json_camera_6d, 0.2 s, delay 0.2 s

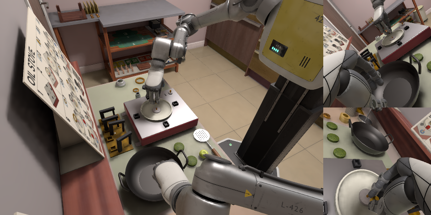R -22 -36 881, -1 71 70, -34 66 -67, 5, tips 17 40 134, 26 59 135, 7 63 136, -11 47 60. L 21 219 553, -10 58 81, 42 76 -49, 26, tips 15 -30 134, 25 -71 135, 7 -72 135, -11 -43 71. Base. Camera 699, 1 -72 -69
{"right": {"position": [-0.022, -0.036, 0.881], "rotation": [0.942, 0.239, -0.236, -0.336, 0.657, -0.675], "gripper": 0.005, "thumb": [0.017, 0.040, 0.134], "index": [0.026, 0.059, 0.135], "middle": [0.007, 0.063, 0.136], "ring": [-0.011, 0.047, 0.060]}, "left": {"position": [0.021, 0.219, 0.553], "rotation": [0.902, -0.295, 0.316, 0.422, 0.762, -0.491], "gripper": 0.026, "thumb": [0.015, -0.030, 0.134], "index": [0.025, -0.071, 0.135], "middle": [0.007, -0.072, 0.135], "ring": [-0.011, -0.043, 0.071]}, "base": [0.000, 0.000, 0.000]}

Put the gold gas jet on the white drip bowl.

{"right": {"position": [-0.020, -0.023, 0.865], "rotation": [0.942, 0.238, -0.236, -0.335, 0.653, -0.679], "gripper": 0.000, "thumb": [0.019, 0.061, 0.126], "index": [0.024, 0.050, 0.132], "middle": [0.006, 0.051, 0.130], "ring": [-0.011, 0.047, 0.060]}, "left": {"position": [0.021, 0.219, 0.553], "rotation": [0.902, -0.295, 0.316, 0.422, 0.763, -0.491], "gripper": 0.026, "thumb": [0.015, -0.029, 0.133], "index": [0.025, -0.071, 0.135], "middle": [0.007, -0.072, 0.135], "ring": [-0.011, -0.043, 0.071]}, "base": [0.000, 0.000, 0.000]}
